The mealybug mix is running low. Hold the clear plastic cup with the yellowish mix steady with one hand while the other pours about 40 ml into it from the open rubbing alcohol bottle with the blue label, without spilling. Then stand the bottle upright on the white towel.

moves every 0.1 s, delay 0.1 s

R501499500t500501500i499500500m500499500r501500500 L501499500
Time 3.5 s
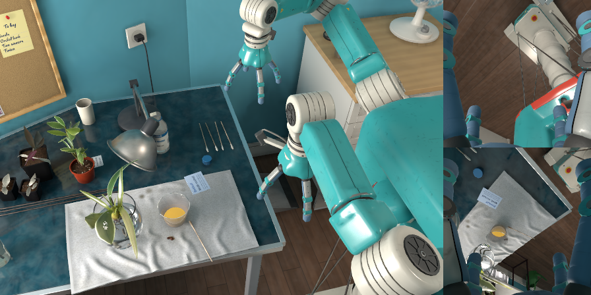C546 R523678478501600500521500402126t500427623i572500623m500572623r428500623e575640524 L539676385500600500478500598126t500573623i573500623m500427623r427500623e560636317

R496502501501499501500t500505500i495500500m500495500r505500500
R488506502501497503500
R478511503501495506500t500509503i486500504m500486504r514500504
R471515504502493508500t500501500i499500500m500499500r501500500
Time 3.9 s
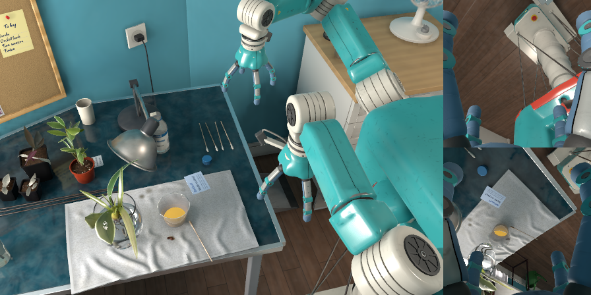C546 R519680478498600501524501403122t500432623i568500624m500568624r432500624e574640524 L539676385500600500478500598126t500573623i573500623m500427623r427500623e560636317

R465519506502492511500t500510502i484500503m500484503r516500503
R461522508501490513500t500498498i505500498m500505498r495500498
R461523510500489513500t500507501i489500501m500489501r511500501
R462523510499490514500t500494498i509500497m500509497r491500497
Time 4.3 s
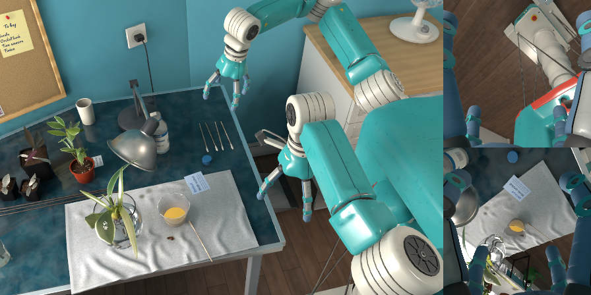C546 R502690482481598502537509407109t500437625i560500626m500560626r440500626e571640522 L539676385500600500478500598126t500573623i573500623m500427623r427500623e560636317

R464523511499490515500
R467523512499490515500
R469522513498490515500
R472522513498491515500
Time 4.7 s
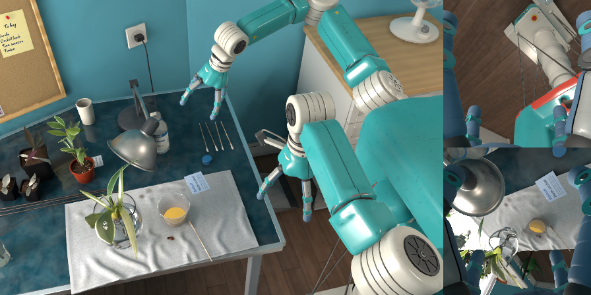C546 R486700487461592496548517414119t500433623i566500623m500566623r434500623e570643523 L539676385500600500478500598126t500573623i573500623m500427623r427500623e560636317

R475521512498492516500
R478521512499491516500
R480520513499491516500
R482520513499492516500
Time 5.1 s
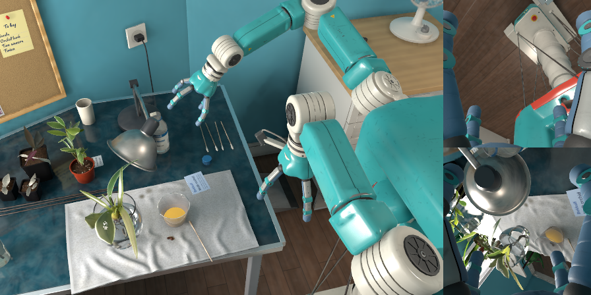C546 R473711493440579487555529421121t500432623i567500623m500567623r433500623e570647525 L539676385500600500478500598126t500573623i573500623m500427623r427500623e560636317

R485520512499492516500
R488519512498492516500
R490519513499492515500
R492519514499492516500e493512501
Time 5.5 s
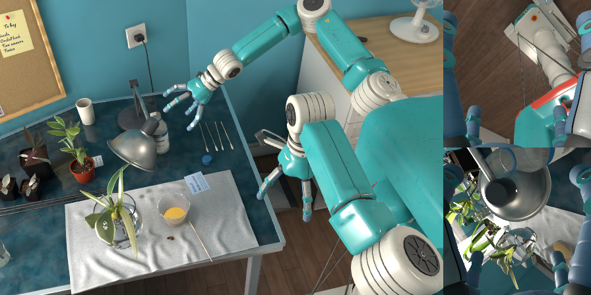C546 R468720498427565479556540427121t500432623i567500623m500567623r433500623e569650525 L539676385500600500478500598126t500573623i573500623m500427623r427500623e560636317

R495519513499491516500e495518503
R497519514499492516500e493520502
R499520513499492515500
R500519513499492516500
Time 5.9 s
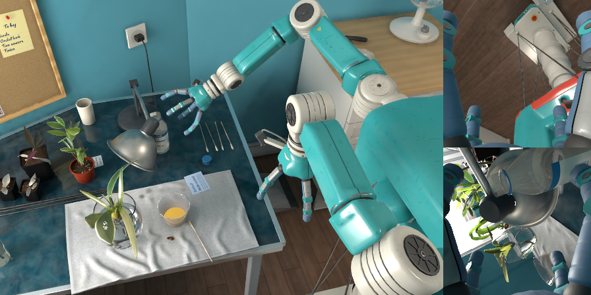C546 R465728504417546469554552434121t500432623i567500623m500567623r433500623e566656526 L539677385500600500478500598126t500573623i573500623m500427623r427500623e560636317

R501520513499492516500
R502521512499493515500
R503519509499494514500
R503516507499495512500
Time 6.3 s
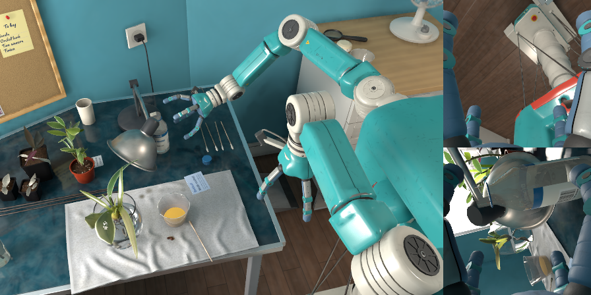C546 R466737509413526458548564440121t500432623i567500623m500567623r433500623e559666524 L539676385500600500478500598126t500573623i573500623m500427623r427500623e560636317

R502513505499496510500
R502509503500497507500
R502505501500498504500
hold
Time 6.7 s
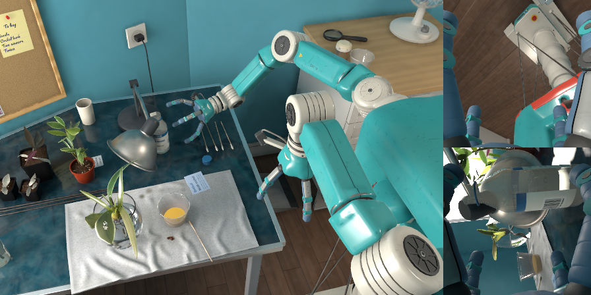C546 R466743510413515452543570443121t500432623i567500623m500567623r433500623e555677521 L538676385500600500478500598126t500573623i573500623m500427623r427500623e560636317

hold
hold
hold
hold
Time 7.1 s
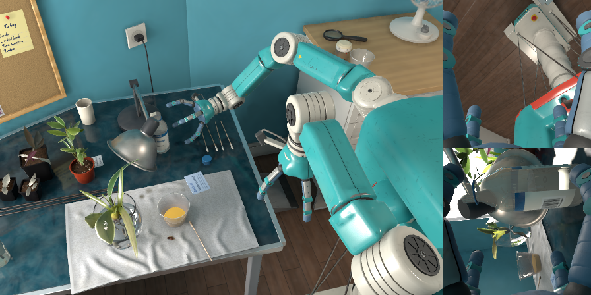C546 R467743510413514452543570443121t500432623i567500623m500567623r433500623e554678521 L539676385500600500478500598126t500573623i573500623m500427623r427500623e560636317

R501497501
hold
R501498500
hold
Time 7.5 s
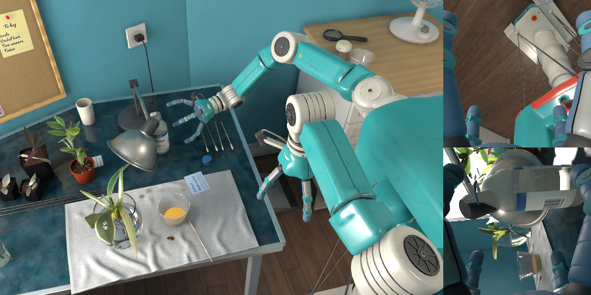C546 R467743510413514452543570443121t500432623i567500623m500567623r433500623e555678521 L539676385500600500478500598126t500573623i573500623m500427623r427500623e560636317

hold
R496502500
R492506499500500501500
R487509496
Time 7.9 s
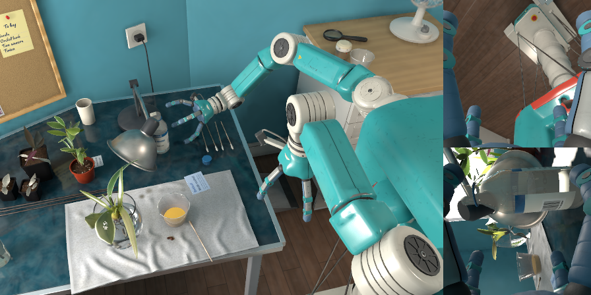C546 R465744510413514452543570443121t500432623i567500623m500567623r433500623e554678521 L539676385500600500478500598126t500573623i573500623m500427623r427500623e560636317

R482509495t500505500i495500500m500495500r505500500
R480508492t500505501i494500501m500494501r506500501
R479506490t500504500i497500500m500497500r503500500
R481503491t500503500i496500500m500496500r504500500
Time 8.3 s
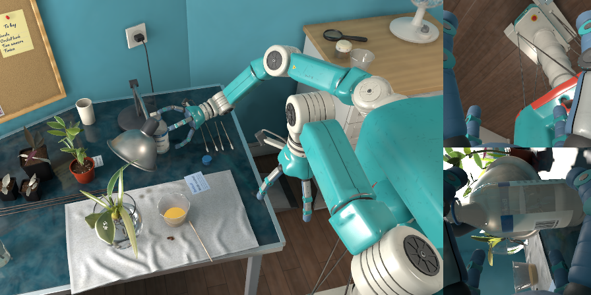C546 R457748507413514452543570443113t500436623i563500623m500563623r437500623e549686516 L539676385500600500478500598126t500573623i573500623m500427623r427500623e560636317

R485501492
R489500493t500502500
R492500495i497500500m500497500r503500500
Rt500505501i490500501m500490501r510500501
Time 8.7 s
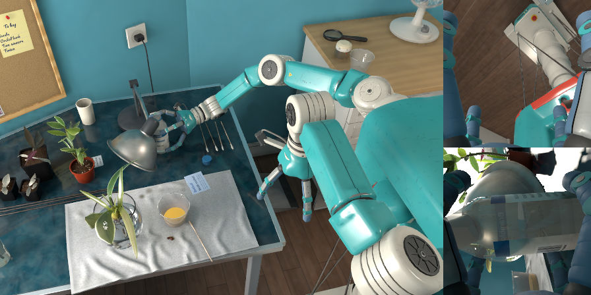C546 R450749504413514452543570443107t500439623i560500623m500560623r440500623e544691510 L539676385500600500478500598126t500573623i573500623m500427623r427500623e560636317

Rt500501500i497500500m500497500r503500500
Ri502500500m500502500r498500500
Rt500505499i495500499m500495499r505500499
Rt500511500i489500500m500490500r511500500
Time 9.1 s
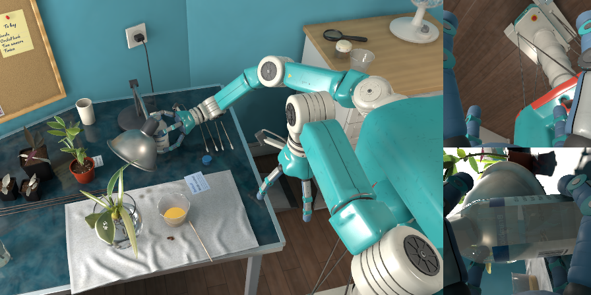C546 R450749504413514452543570443102t500441623i557500624m500557624r443500624e544691510 L539676385500600500478500598126t500573623i573500623m500427623r427500623e560636317

Rt500512500i489500500r511500500
Rt500510500i488500500m500488500r512500500
Rt500507500i501500500m500489500r512500500
Rm500501500r499500500
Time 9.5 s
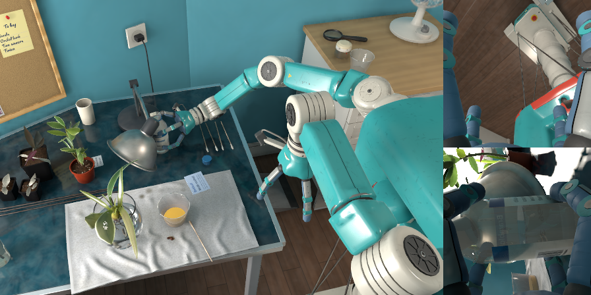C546 R450749504413514452543570443079t500453623i547500624m500546624r454500624e544691510 L539676385500600500478500598126t500573623i573500623m500427623r427500623e560636317

Rt500497500i493500499m500495499r504500499
Rt500502500i484500498m500489498r510500498
Rt500506500i478500497m500481497r518500497
Rt500508499i481500497m500484497r516500497
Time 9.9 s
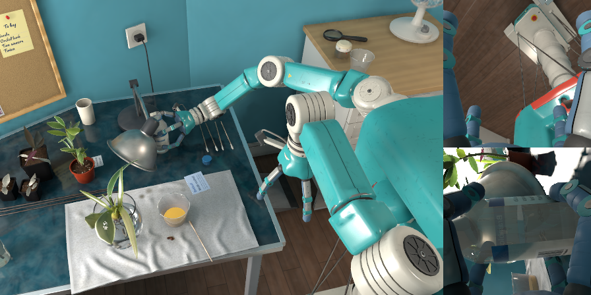C546 R450749504413514452543570443077t500453624i546500623m500544623r457500623e544691510 L538676385500600500478500598126t500573623i573500623m500427623r427500623e560636317

Rr513500498
Rm501485498
Rm501485498
Rm501485498
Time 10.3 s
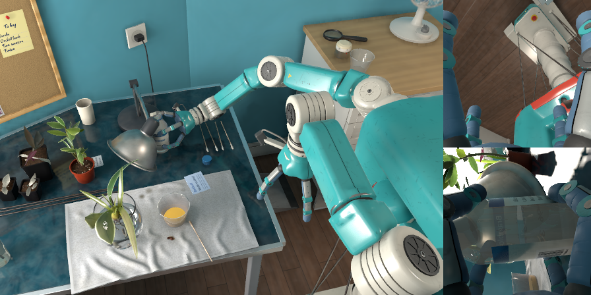C546 R450749504413514452543570443076t500454623i546500623m500543623r458500623e544691510 L539676385500600500478500598126t500573623i573500623m500427623r427500623e560636317

Ri482499498m501485498r512499499
R503497501t500508499i479499496m501482497r515499497
R507493503t500509499i478499496m502481497r516499497
R514489504i478499496m502481497r516499497
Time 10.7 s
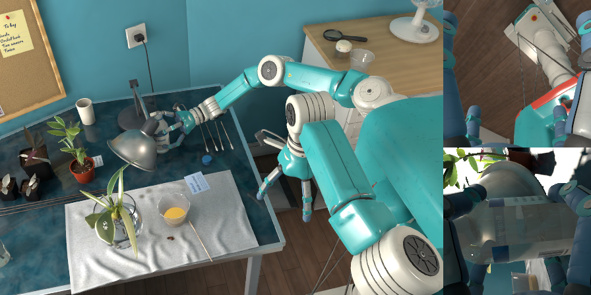C546 R451749504413514452543570443075t500454623i546500623m500543623r458500623e544691510 L538677385500600500478500598126t500573623i573500623m500427623r427500623e560636317

R522487503i478499497m502481497r515499498
R530486497i478499497m502481497r515499498e515473518
R536484488i478499496m502481496r515499497
R538484478499499500500i478498496m503481497r515498498
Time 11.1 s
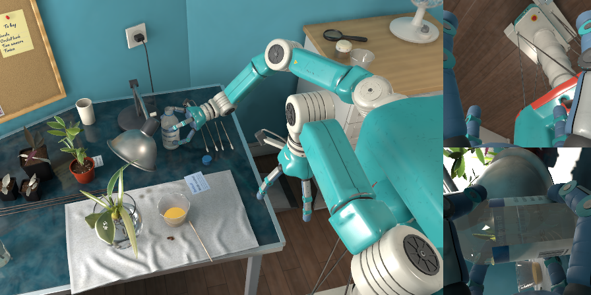C546 R461744504413514452542570443075t500455623i545500623m500543623r459500623e550681517 L538676385500600500478500598126t500573623i573500623m500427623r427500623e560636317

R537485471499497500500i478498496m503481497r515498498
R534486466500495500500i478498496m503481497r515498498
R531488462500494500500i478498496m503481497r515498498
R528491459500493500500i478498496m503481497r515498497
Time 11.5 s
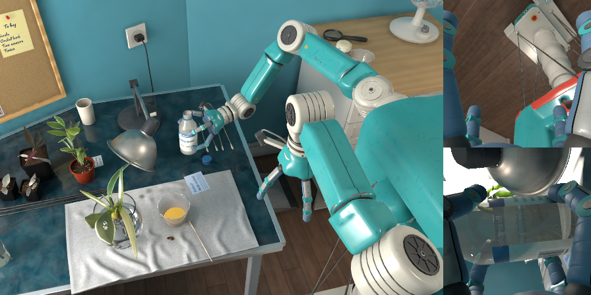C546 R477739490415514449545570444075t500455623i545500623m500543623r459500623e559671524 L539677385500600500478500598126t500573623i573500623m500427623r427500623e560636317

R525493457500492500500i478498496m504481496r515498497
R522495456500491500500i478498496m504481497r515498498e496497497
R520497455499491500500i478498496m504482497r515498498
R519499454499491500500i478498496m504482497r514498498
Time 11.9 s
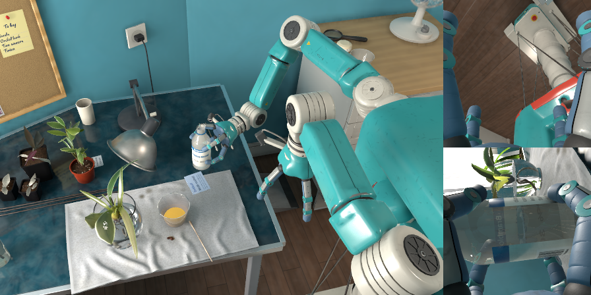C546 R487737471422514439552570450075t500455623i545500623m500543623r459500623e561668525 L539677385500600500478500598126t500573623i573500623m500427623r427500623e560636317

R518500454500490501500i478498496m504482497r514498498
R517501454500491501500i478498495m504482496r514498497
R517502454500491500500i477498495m504482496r514498497
R517502454500491500500i477498496m504482497r514498498e482510487
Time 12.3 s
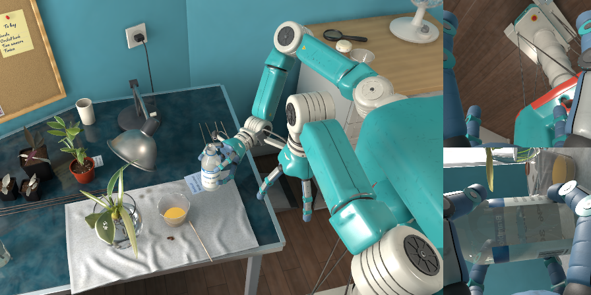C546 R495738450431513429558570457075t500455623i545500623m500543623r459500623e556671522 L539676385500600500478500598126t500573623i573500623m500427623r427500623e560636317

R517503454500491500500i479498496m505482497r514498497
R517504455500492500500i479498496m505482497r514498497
R518506457500493500500i478498496m505482497r514497498
R517507461500493500500i478497496m505482497r513497498e482515482
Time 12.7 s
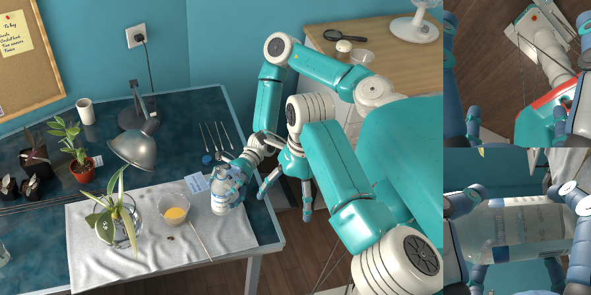C546 R503741427442513420563570466075t500455623i545500623m500543623r459500623e546678514 L538677385500600500478500598126t500573623i573500623m500427623r427500623e560636317

R516507467500494500500i478497496m505482497r513497498
R512508476500496500500i478497496m505482497r513497498
R509510485i478497496m505482497r513497498
R505508492i478497496m505482497r513497498
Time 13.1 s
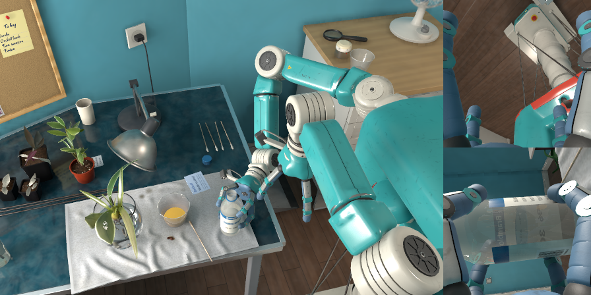C546 R507745416447513416565570470075t500455623i545500623m500543623r459500623e542683509 L539676385500600500478500598126t500573623i573500623m500427623r427500623e560636317

Rt501509499i478497496m505483497r513497498
Ri478497496m505483497r513497498
R501498500i478497496m505483497r513497498
Ri478497496m506483497r512497498
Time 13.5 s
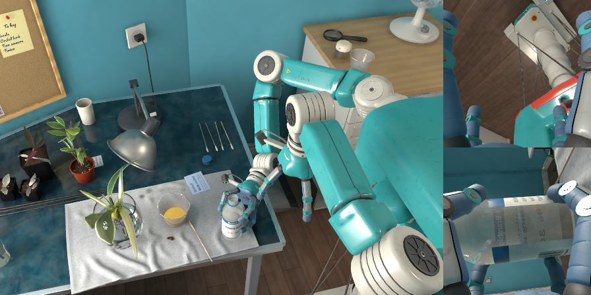C546 R508747415447513416565570470075t500455623i545500623m500543623r459500623e541686508 L539676385500600500478500598126t500573623i573500623m500427623r427500623e560636317

R501499500t501509499i478497496m506483497r512497498
R501501500t501509499i477497495m506483497r512497498
R501503500t501509499i477497495m506483497r512497498
R500503500t501509499i478497495m506483497r512497498
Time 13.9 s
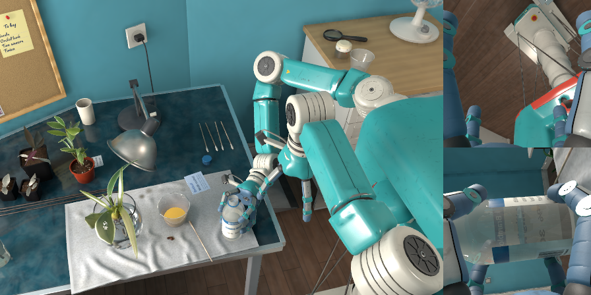C546 R508747415447513416565570470075t500455623i545500623m500543623r459500623e541686507 L539676385500600500478500598126t500573623i573500623m500427623r427500623e560636317

R500503500t501509499i478497496m506483497r512497498
R501503500t501509499i478497496m506483497r512497498
R501503501t501509499i478497496m506483497r512497498
R501503501i479497496m506483497r512497498
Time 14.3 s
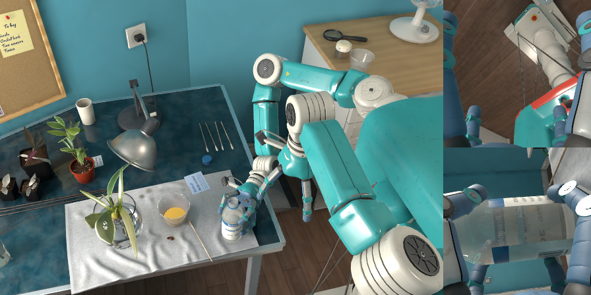C546 R508749414447513416565570470075t500455623i545500623m500543623r459500623e540688507 L539676385500600500478500598126t500573623i573500623m500427623r427500623e560636317

R501498500t501510499i479497496m506483497r512497498
Rt501510499i479497496m506483497r512497498
Rt501509499i479497496m507483497r512497498
Rt501509499i478497496m507483497r512497498
